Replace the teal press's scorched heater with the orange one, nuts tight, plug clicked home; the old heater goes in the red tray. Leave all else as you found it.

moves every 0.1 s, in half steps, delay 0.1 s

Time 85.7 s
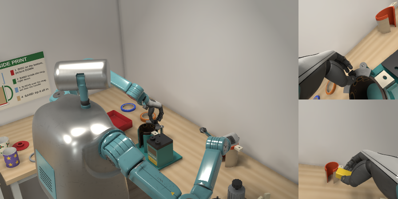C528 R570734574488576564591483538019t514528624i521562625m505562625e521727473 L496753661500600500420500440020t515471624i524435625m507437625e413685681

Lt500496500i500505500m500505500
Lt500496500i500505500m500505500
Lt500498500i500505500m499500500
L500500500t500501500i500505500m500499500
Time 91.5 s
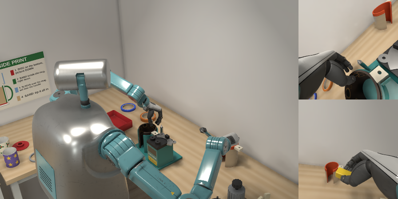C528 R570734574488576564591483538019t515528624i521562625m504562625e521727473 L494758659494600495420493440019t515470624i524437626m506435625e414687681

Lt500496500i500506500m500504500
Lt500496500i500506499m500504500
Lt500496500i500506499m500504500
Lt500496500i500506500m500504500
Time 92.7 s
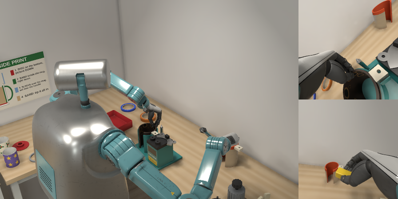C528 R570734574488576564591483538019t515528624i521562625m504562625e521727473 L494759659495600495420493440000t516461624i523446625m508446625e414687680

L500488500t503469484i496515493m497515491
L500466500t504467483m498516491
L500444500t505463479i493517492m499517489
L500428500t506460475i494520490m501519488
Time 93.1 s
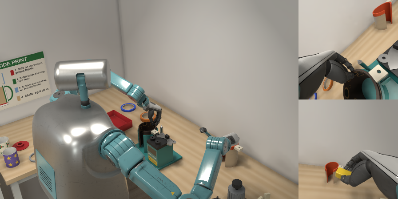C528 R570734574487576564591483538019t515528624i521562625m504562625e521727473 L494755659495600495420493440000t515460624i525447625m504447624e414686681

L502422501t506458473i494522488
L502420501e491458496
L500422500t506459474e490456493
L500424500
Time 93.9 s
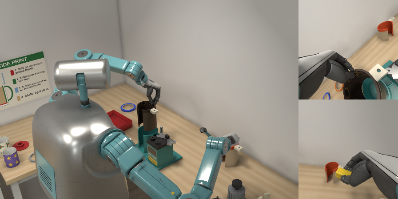C528 R570734574487576564591483538019t515528624i521562625m504562625e521727473 L493723660495600496420494440000t516460624i524446625m506447625e409672679

L431480568499480502500e423502512
L422494577499480502500e417510509
L422500579499480502500e416518507
L422502577500478500500e420526504
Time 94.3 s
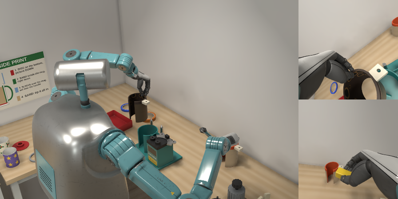C528 R570734574487576564591483538019t515528624i521562625m504562625e521727473 L479719674496600495429493430000t516460624i524446625m506447625e395672681

L424502578500478500500e424524499
L424502578499478502500
L422502577499478502500
L422502577499478502500
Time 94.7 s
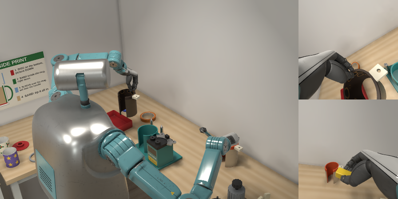C528 R570734574488576564591483538019t515528624i521562625m504562625e521727473 L463720691497600494441493420000t516460624i524446625m506447625e379677681

L422502579500478500500
L422502577502478501500
L422502577501480503500
L424502578499480502500t505458474m499518489
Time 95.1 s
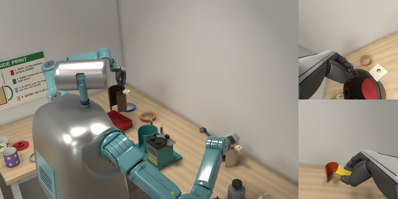C528 R570734574487576564591483538019t515528624i521562625m504562625e521727473 L447721707498600494454494411000t516460624i524446625m506447625e366684678

Rt502517495i500492498 L426512574500478500500
L431532568500478500500
L448556554499484502500
L471576531
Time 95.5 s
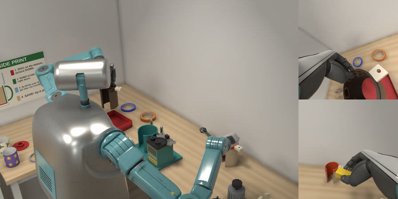C528 R570734574488576564591483538019t516529624i521563626m504563625e521727473 L432726722498600493468493406000t516460624i524446625m506447625e358689675

L488580512
L497572503
L501554498
L501536498
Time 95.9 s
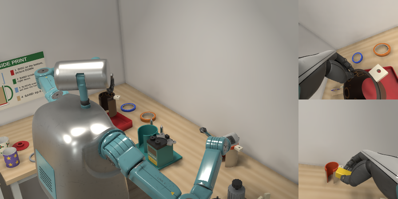C528 R570734574488576564591483538019t516529624i521563626m504563625e521727473 L429741725498600493470493405000t516460624i524446625m506446625e356692674

L501520498
hold
hold
hold
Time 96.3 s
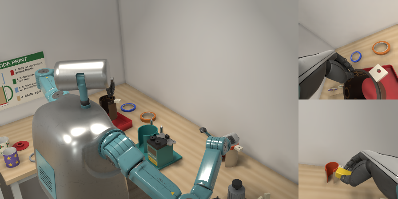C528 R570734574488576564591483538019t516529624i521563626m504563625e521727473 L429745725498600493470493405000t516460624i524446625m506446625e356693674

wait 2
L503516493
L506536487
L505552489
L502554495
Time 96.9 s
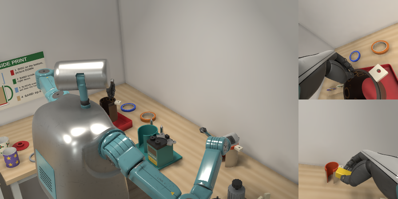C528 R570734574488576564591483538019t516529624i521563626m504563625e521727473 L430749724498600493469493405000t516460624i524446625m506446625e356693674

L501546498
L500534500t504458473i494523487
L500524500
L500518500
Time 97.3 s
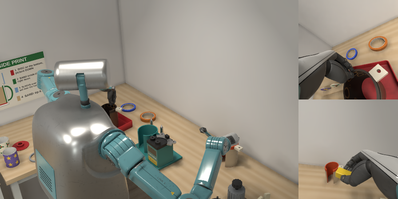C528 R570734574488576564591483538019t516529624i521563626m504563625e521727473 L430759723498600493469493405000t516460624i524446625m506446625e357694675

hold
L500504500500502500500t502467482i496517492m499513493
Lt500488496i499506498m500505498
Lt501501500i501500500m501500500
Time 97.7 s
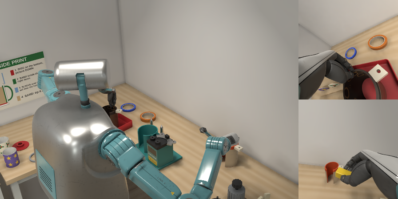C528 R570734574488576564591483538019t516529624i521563626m504563625e521727473 L430762723498600493469493405000t515460623i522446625m505446625e358694675

Lt501501500i502500500m501499500
Lt501501500i501498500m500498500
Lt500501500i501497500m500497500
L500500500t500504500i501494500m500494500
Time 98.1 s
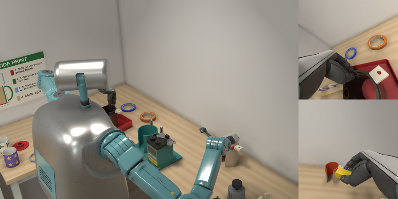C528 R570734574488576564591483538019t516529624i521563626m504563625e521727473 L430762723498600493469493405004t515463624i523445625m506445625e358694675

Lt500509500i500492500m500491500
Lt500509499i500493500m501493500
Lt500505500
Lt500501500
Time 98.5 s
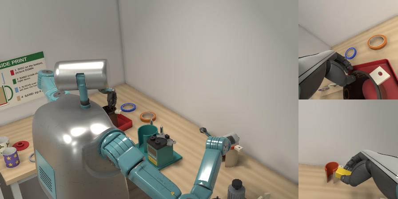C528 R570734574488576564591483538019t516529624i521563626m504563625e521727473 L430762723498600493469493405020t515471624i524437625m506436625e358694675

L500488500t500503500i500495500m500495500
Rt501516495i499490497 L500468500t500503500
L509446495501500498500
L522430485506502496500m500499500
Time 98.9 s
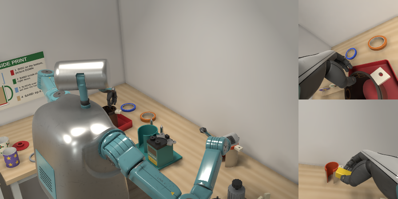C528 R570734574488576564591483538019t516529624i521563626m504563625e521727473 L430759723498600493468493405028t515475624i524432625m506432625e357694675

L545430472511506494500
L566444459516510489500
L581458450519512487500
L584464447519512487500
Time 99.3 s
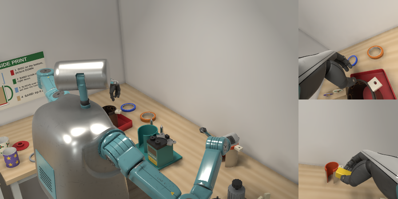C528 R570734574488576564591483538019t516529624i521563626m504563625e521727473 L439746718503600500465501406030t515476624i524431625m506431625e358693675

L584466447519512487500e546486520
L584466447519512487500e550480520
L581466450519512487500
L573470453516510488500
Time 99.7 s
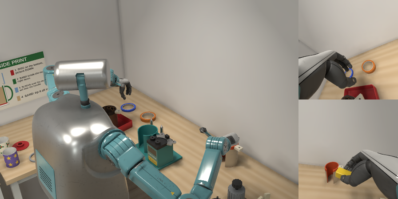C528 R570734574488576564591483538019t516529624i521563626m504563625e521727473 L457738708513598514458518411030t515476624i524431625m506431625e367690679

L563476462513508490500
L550480470512508492500
L536486479509506495500
L522490485506504496500
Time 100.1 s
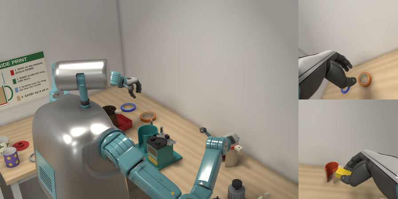C528 R570734574488576564591483538019t516529624i521563626m504563625e521727473 L471732700521595523454531417030t515476624i524431625m506431625e377688682

L512494492
hold
hold
hold
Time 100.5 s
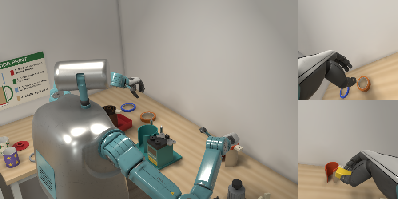C528 R570734574488576564591483538019t516529624i521563626m504563625e521727473 L474731698523594526453534418030t515476624i524431625m506431625e380687683

B501496498
B504487493
B509475486
B514462479
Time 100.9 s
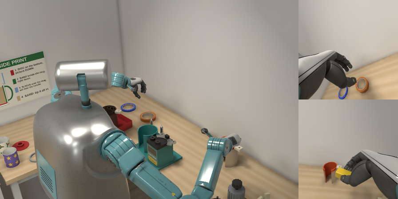C528 R573733570489576564591483537019t516529624i521563626m504563625e522727470 L478731695524594525452534419030t515476624i524431625m506431625e383688681

B517452473
B518445470
R501500498502500501500 B519442468
B519443468
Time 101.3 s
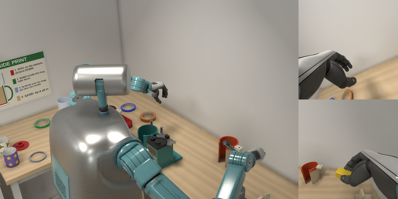C528 R593734544494576565594483529019t516529624i521563626m504563625e533727451 L509731676525594523445533423030t515476624i524431625m506431625e410688672

B517447470
B515455475
B512465480
Rt500516495 B508477487
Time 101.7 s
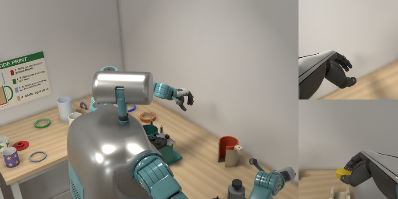C528 R612734513500575566596483520019t516529624i521563626m504563625e545727423 L541731653527594521439534428030t515476624i524431625m506431625e446687656

B503490494
hold
hold
hold
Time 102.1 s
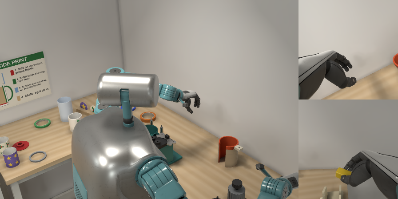C528 R613734510500575566597483519019t516529624i521563626m504563625e546727420 L544731650527594520438534429030t515476624i524431625m506431625e449687654

hold
hold
hold
L516504494498502504500
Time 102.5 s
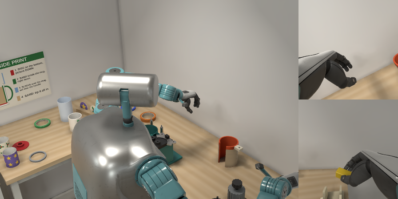C528 R613734510500575566597483519019t515529624i521563626m504563625e546727421 L544731650528594520438534429030t515476624i524431625m506431625e449688654

L538510484495504507500
L564516474493508512500
L580522467491510516500
L589524462488510517500
